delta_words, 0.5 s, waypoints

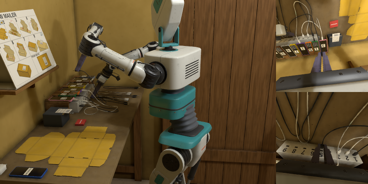R -313 655 1972, -52 85 7, -13 0 -99, 15. L -356 412 1741, -48 88 6, -12 0 -99, 8. Base. Camera 703, 0 31 95, 100 2 0

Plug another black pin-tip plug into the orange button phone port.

R left 11 down 1 cw 1 tipleft 1 close 15 L right 1 close 8 B500500500
